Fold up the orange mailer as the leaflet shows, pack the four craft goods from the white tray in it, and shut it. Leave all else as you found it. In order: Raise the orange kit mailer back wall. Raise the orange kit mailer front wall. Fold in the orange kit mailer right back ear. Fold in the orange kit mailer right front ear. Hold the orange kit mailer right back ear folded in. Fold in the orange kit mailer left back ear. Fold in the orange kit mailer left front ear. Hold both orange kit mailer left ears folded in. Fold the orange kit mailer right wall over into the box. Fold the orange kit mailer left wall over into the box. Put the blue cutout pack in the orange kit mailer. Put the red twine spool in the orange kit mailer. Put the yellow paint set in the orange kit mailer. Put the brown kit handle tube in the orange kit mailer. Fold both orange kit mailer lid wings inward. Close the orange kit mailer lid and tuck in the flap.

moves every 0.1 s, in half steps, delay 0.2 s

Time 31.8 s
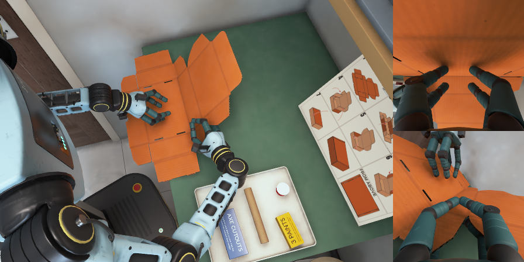C565 R491713356453526585541422547000t518495630i519508630m481507631r481494630e477668251 L461719374574565517477500597036t518527631i519475631m481474631r481527631e346668351

R470494493511496452500
R468496494512496453500
R468498494512496453500 Lt502498500
R470500493511496452500
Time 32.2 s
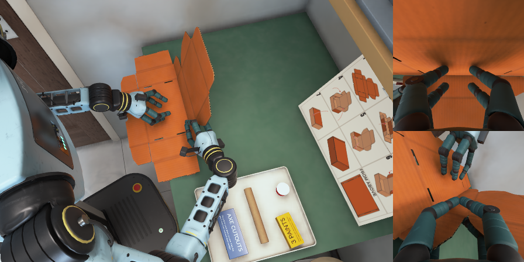C565 R486712354460534585513410541000t518495630i519508630m481506631r481493631e474668243 L461719374574565517478500597035t519526631i519475631m481474631r481527631e346668351

R470502495511498452500e487496466 Li500497502
R470504495510500453500 Lt501499500
R470506493510500453500
R470508495510500453500
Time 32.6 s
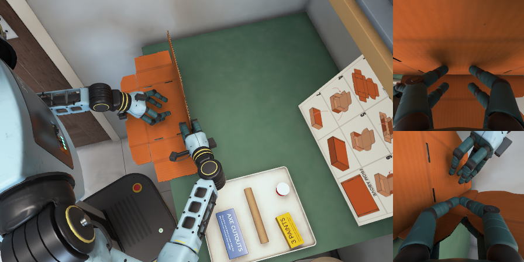C565 R482712353469538587487408536000t518495630i519508630m481506630r481493631e471668237 L460719374574565517478500597035t519526631i519474631m481474631r481527631e346668351

R470510493510500453500
R470512495507500452500
R470514495507502452500 Li500496501
R470516495505502453500
